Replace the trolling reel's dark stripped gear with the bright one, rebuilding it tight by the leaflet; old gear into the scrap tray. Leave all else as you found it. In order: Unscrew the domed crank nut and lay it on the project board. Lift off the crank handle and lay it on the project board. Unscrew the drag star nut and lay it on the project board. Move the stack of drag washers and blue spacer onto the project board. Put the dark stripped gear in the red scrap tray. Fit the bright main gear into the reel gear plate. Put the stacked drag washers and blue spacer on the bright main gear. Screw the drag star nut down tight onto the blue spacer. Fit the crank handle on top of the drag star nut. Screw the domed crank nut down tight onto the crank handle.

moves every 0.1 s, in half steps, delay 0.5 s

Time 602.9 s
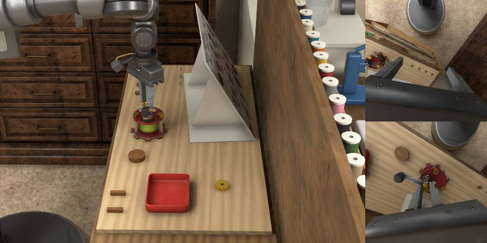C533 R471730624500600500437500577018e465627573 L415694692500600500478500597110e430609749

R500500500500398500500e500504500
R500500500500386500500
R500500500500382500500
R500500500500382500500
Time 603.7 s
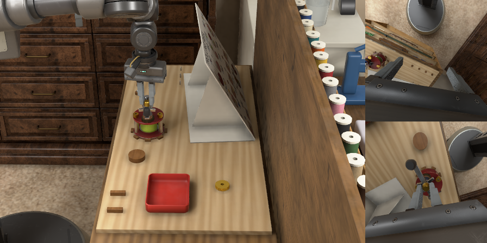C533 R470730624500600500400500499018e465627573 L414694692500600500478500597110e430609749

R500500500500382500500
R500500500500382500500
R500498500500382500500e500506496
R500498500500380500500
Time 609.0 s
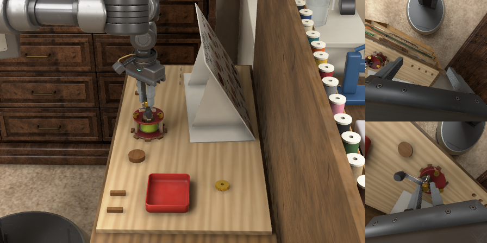C533 R470730624500600500427500568020e466637569 L415694692500600500478500597110e431609749

R500498500500398500500
R500498500500386500500
R498498501500384500500e500486504
R498498501500382500500
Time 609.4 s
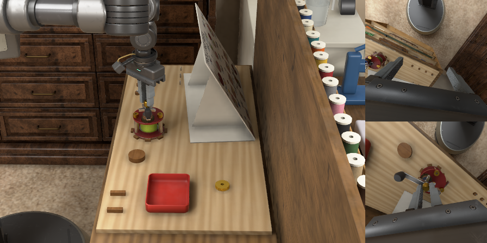C533 R470730624500600500422500562018e466637569 L415694692500600500478500597110e431609749

R498498501500382500500
R501498502500380500500e500488504
R501498502500382500500
R500498500500382500500
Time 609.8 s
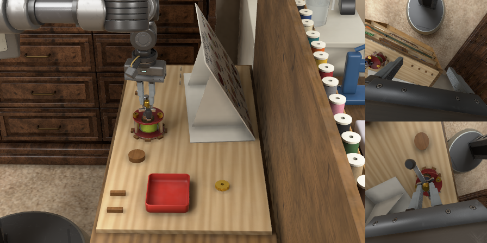C533 R470730624500600500400500494018e465634569 L415694692500600500478500597110e431609749

R500498500500382500500e500488509
R500498500500380500500
R498498501500382500500
R499498503500382500500e500484509
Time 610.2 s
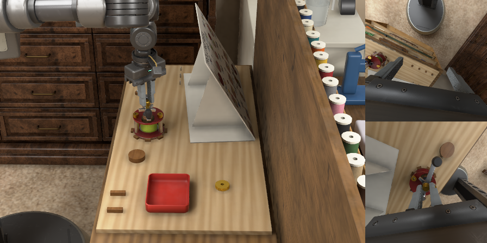C533 R470730624500600500437500422018e465632570 L415694692500600500478500597110e431609749

R501498502500382500500
R499498503500380500500
R499498503500382500500
R499498503500382500500e500484509
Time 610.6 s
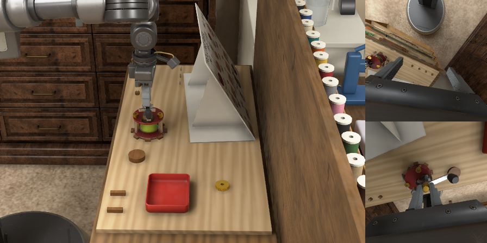C533 R470730624500600500515500401018e465630571 L415694692500600500478500597110e431609749

R500498500500382500500
R498498501500380500500e500502500
R499498503500380500500
R498498501500382500500
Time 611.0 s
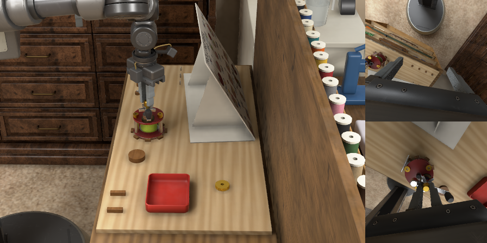C533 R470730624500600500583500444018e465627573 L415694692500600500478500597110e430609749

R500498500500382500500
R501498502500406500500
R499498503500450500500
hold
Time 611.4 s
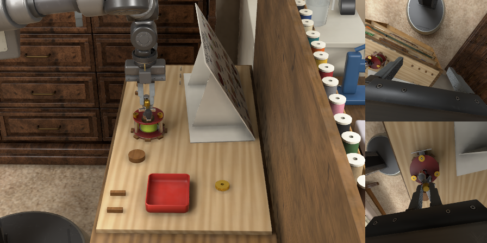C533 R470730624500600500597500524018e465627573 L415694692500600500478500597110e430609749

hold
hold
R498498501500500500510
R498498501500500500504
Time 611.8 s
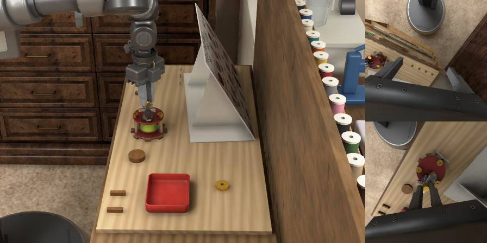C533 R471730624500600500558500581018e465626574 L415694692500600500478500597110e430609749

hold
hold
R500498500500518500500
R502494499500552500500
R500492500500586500500
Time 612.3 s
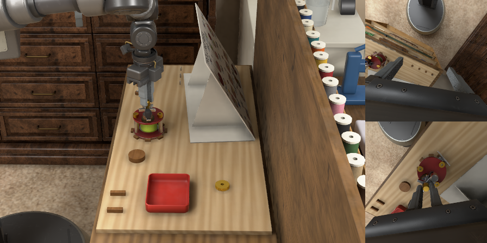C533 R470730624500600500556500583018e465626574 L415694692500600500478500597110e430609749

R500492500500610500500e499502494
R500492500500620500500e499500492
R500490500500624500500e499502492
R498492501500624500500e499506492
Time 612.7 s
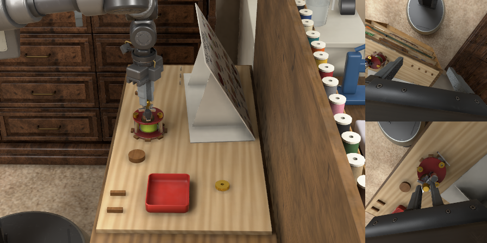C533 R470729624500600500563500578022e465626573 L415694692500600500478500597110e430609749

R500496500500626500500e499508494
R500500500500626500500
R500500500499626498500
R500500500499626498500
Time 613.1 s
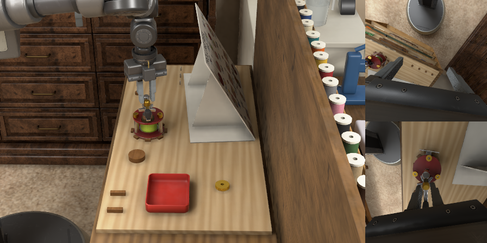C533 R471728624500600500599500512022e465626572 L415694692500600500478500597110e430609749

R500500500500626500500e500506496
R500500500500624500500
R500498500500626500500
R498500501500626500500
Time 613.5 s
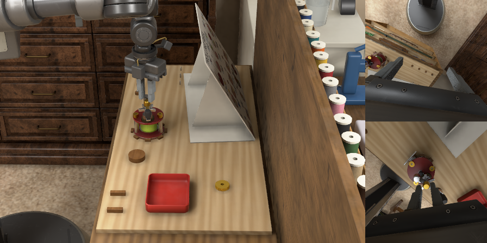C533 R471727624500600500572500431022e465629571 L415694692500600500478500597110e430609749

R499500498500626500500e500510496
R500500500500626500500
R500498500500626500500
R498504501500626500500e501514497
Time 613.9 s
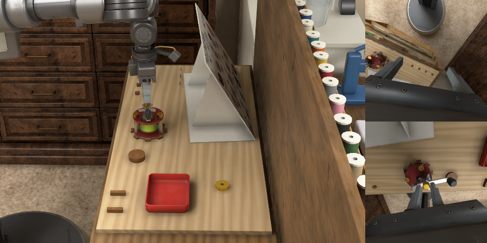C533 R471727624500600500493500400022e465631570 L415694692500600500478500597110e430609749

R500508500500626500500
R500512500500626500500
R500514500500626500500e501498508
R500512500500608500500e501488508
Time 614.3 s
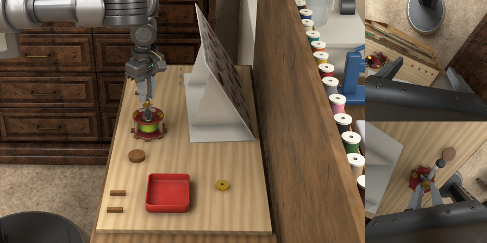C533 R471727624500600500418500442022e465633569 L415694692500600500478500597110e431609749

R500502500500572500500
R498500501500538500488
R498500501500516500500
hold
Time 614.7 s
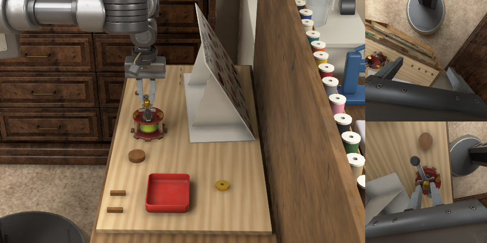C533 R470729624500600500404500527022e465636569 L415694692500600500478500597110e431609749

hold
R500500500500482500500
R500500500500450500500
R500500500500418500500
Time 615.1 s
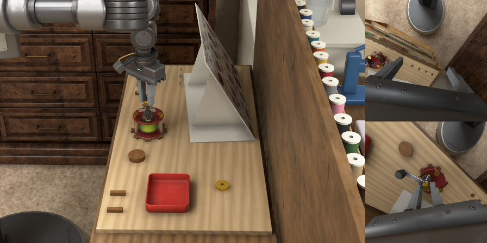C533 R471730624500600500425500567019e465635569 L415694692500600500478500597110e431609749

R500500500500396500500e500488504
R500500500500386500500
R500500500500382500500
R500500500500384500500e500488504
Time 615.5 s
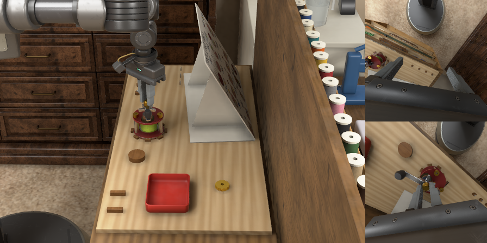C533 R471730624500600500421500561018e465635569 L415694692500600500478500597110e431609749

R500500500500382500500
R500500500500382500500
R500500500500382500500e500486509
R500500500500380500500
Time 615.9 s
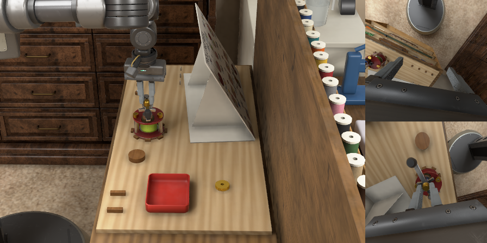C533 R470730624500600500400500492018e465633570 L414694692500600500478500597110e430609749

R500500500500380500500
R501500502500382500500
R501500502500382500500e500486511
R501500502500382500500
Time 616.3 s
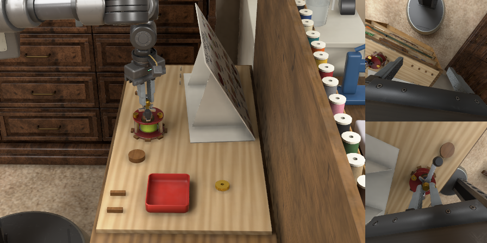C533 R470730624500600500438500422018e465630571 L414694692500600500478500597110e430609749

R501500502500382500500
R501500502500382500500
R501500502500382500500
R501500502500382500500e501504502
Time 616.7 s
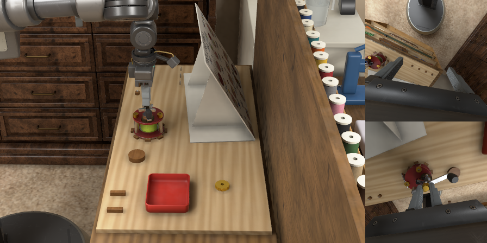C533 R470730624500600500516500401018e465628572 L415694692500600500478500597110e430609749

R501500502500382500500
R501500502502382499500
R499500503502382499500
R499500503500380500500
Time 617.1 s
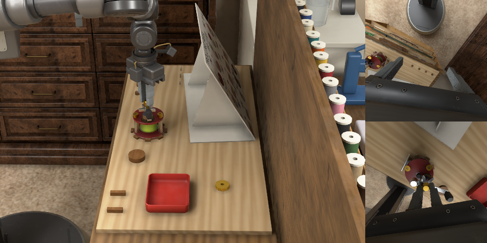C533 R470730623500600500584500446018e465626573 L415694692500600500478500597110e431609749

R499500503500380500500e501504502
R499500503500406500500
R499500503500450500500
hold
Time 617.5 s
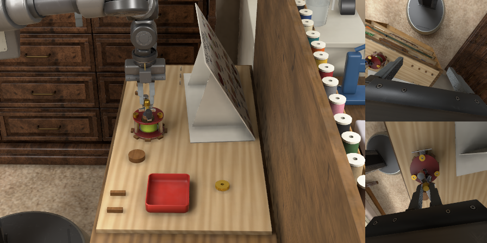C533 R470729623500600500597500525018e465626573 L415694692500600500478500597110e430609749

hold
hold
R499500503501502502510
R499500503501502502504
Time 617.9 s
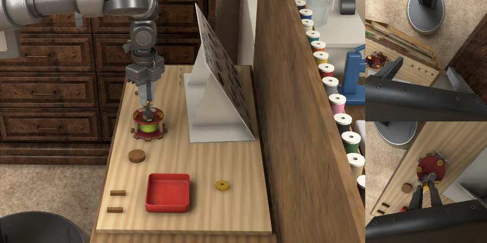C533 R471729623501600500556500583018e465626573 L415694692500600500478500597110e430609749

hold
R500500500500500500500
R499498498500518500500
R499494498500552500500
R500492500500584500500
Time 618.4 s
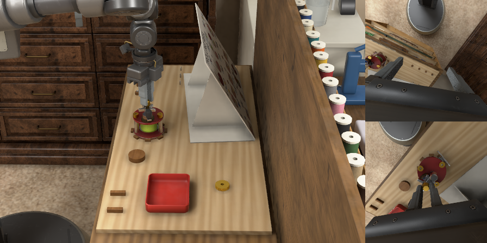C533 R471729624500600500554500584018e465626573 L415694692500600500478500597110e430609749

R500490500500608500500
R500490500500620500500
R500490500500624500500
R498494501500624500500e499504498
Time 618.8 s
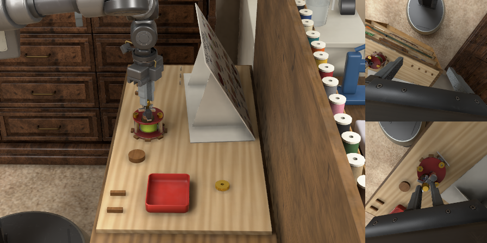C533 R471729624500600500561500579022e465627573 L415694692500600500478500597110e430609749

R498498501500624500500
R500500500500622500500
R500500500500622500500
R500500500500624500500e501508502
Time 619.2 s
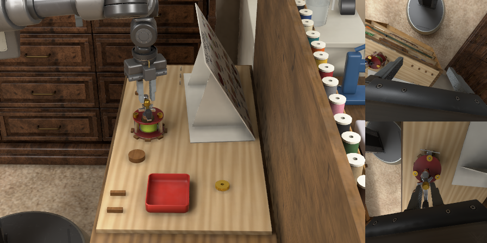C533 R471727624500600500599500515022e465628570 L415694692500600500478500597110e430609749

R499500498498624501500
R500500500500624500500
R500500500500624500500
R500500500500624500500e500510496
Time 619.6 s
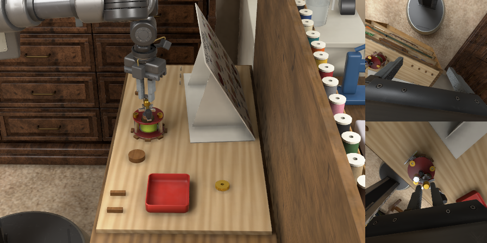C533 R470727624500600500575500434022e465631569 L414694692500600500478500597110e430609749

R500500500500624500500
R498500501500626500500
R498500501500624500500e500490504
R500502500498624501500e501482513
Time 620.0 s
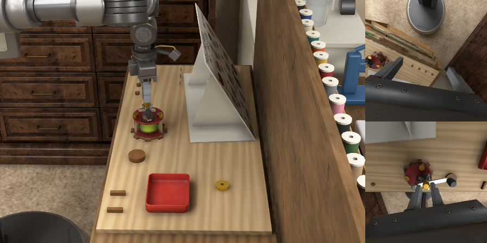C533 R470727624500600500498500400022e465633569 L415694692500600500478500597110e430609749

R500506500498624501500
R500510500500624500500
R500514500500624500500e502520499
R500512500500604500500e502512499
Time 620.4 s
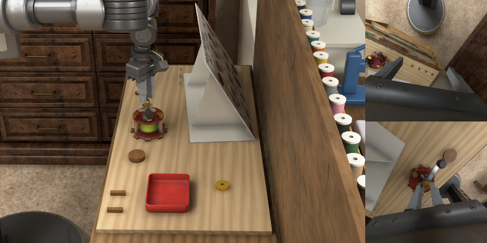C533 R470727624500600500422500437022e465634568 L415694692500600500478500597110e430609749

R500506500500570500500
R498500501500538500488
hold
hold
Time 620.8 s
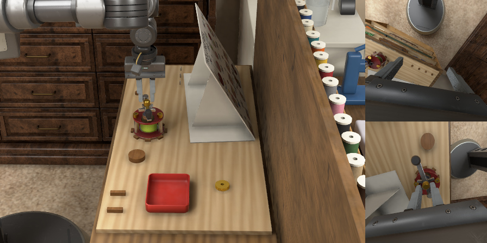C533 R470728624500600500402500519022e465635569 L414694692500600500478500597110e430609749

R500500500500500500500
R500500500500482500500
R500500500500452500500
R500500500500420500500
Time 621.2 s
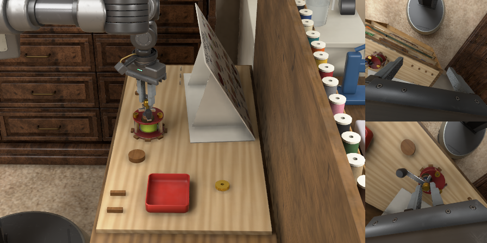C533 R470730624500600500420500560018e465636569 L415694692500600500478500597110e430609749

R500500500500398500500e500486504
R500500500500386500500
R500500500500382500500
R500500500500382500500
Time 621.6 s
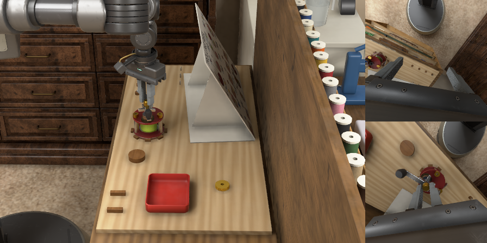C533 R470730624500600500415500553018e465636569 L415694692500600500478500597110e431609749

R500500500500380500500e500484504
R500500500500380500500
R502500499500380500500
R502498499500380500500
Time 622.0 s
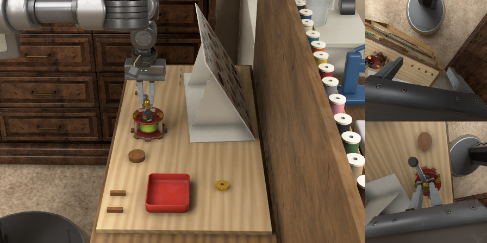C533 R470730624500600500401500485018e465634570 L414694692500600500478500597110e430609749

R503498501500382500500e501488506
R501500502500382500500
R501500502500382500500
R501500502500382500500e499486503
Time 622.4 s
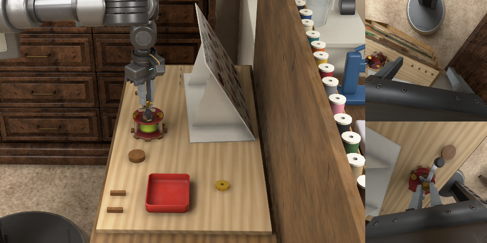C533 R470729624500600500445500416018e465632570 L414694692500600500478500597110e430609749

R501498502500380500500
R499498503500382500500
R499498503500382500500e500486509
R499500503501382502500
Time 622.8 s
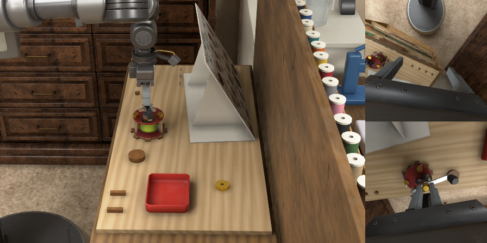C533 R470729623500600500525500403018e465630571 L415694692500600500478500597110e431609749

R499500503501382502500
R499498503500382500500
R499498503500380500500e500504496
R499498503501380502500
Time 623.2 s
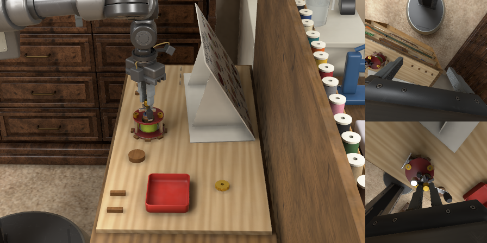C533 R470729623500600499588499453018e465627573 L415694692500600500478500597110e430609749

R499500503501382502500
R498498501501406502500
R498498501500450500500
hold
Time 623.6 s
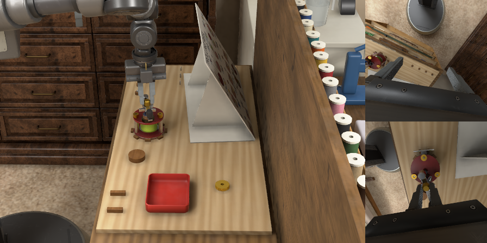C533 R471729623501600499594500533018e465626573 L415694692500600500478500597110e430609749

hold
hold
R499498503500500500510
R499498503500500500504
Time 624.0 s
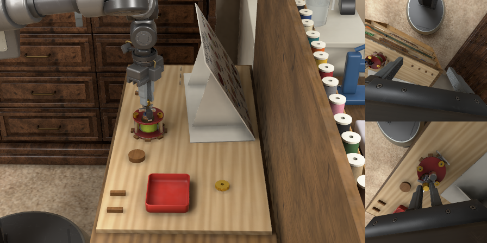C533 R471729623500600500549500587018e465626573 L415694692500600500478500597110e431609749

hold
hold
hold
hold
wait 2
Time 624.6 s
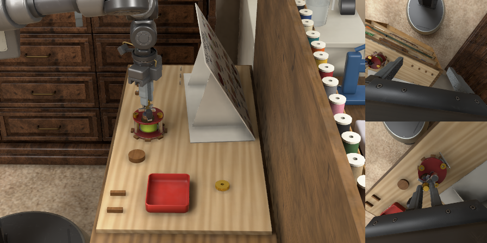C533 R470729624500600500547500588018e465626573 L415694692500600500478500597110e431609749

R499500498500520500500
R499496498500552500500
R500492500500586500500e498498496
R500490500500608500500e498498496
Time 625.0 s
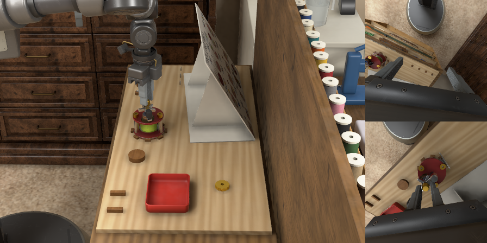C533 R470729624500600500547500589022e465626573 L415694692500600500478500597110e431609749

R500490500500620500500e499504492
R500492500500626500500e499508494
R499494498500626500500e499506494
R500496500500626500500
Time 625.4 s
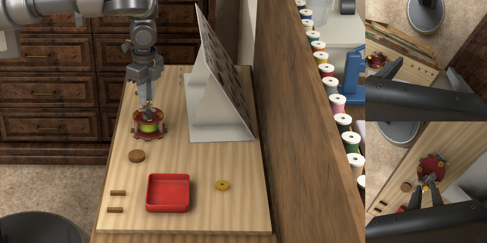C533 R470728624500600500573500569022e465626573 L415694692500600500478500597110e431609749

R500498500500626500500
R500500500500628500500
R500500500500626500500e500512496
R500500500499626498500
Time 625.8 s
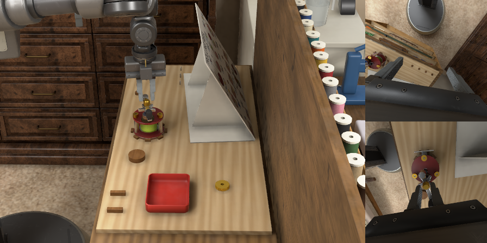C533 R470727624500600500600500490022e465627571 L415694692500600500478500597110e430609749

R500500500499626498500
R498500501500626500500e500508496
R500500500500626500500
R500500500500626500500
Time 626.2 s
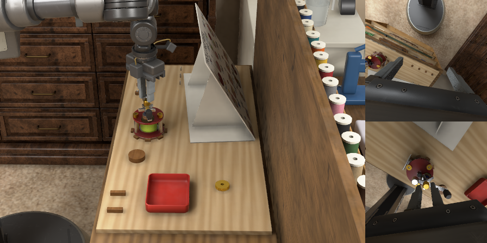C533 R470727624500600500556500417022e465630570 L415694692500600500478500597110e431609749

R500500500500626500500e500508496
R500500500500626500500
R500502500500624500500
R498508501500624500500
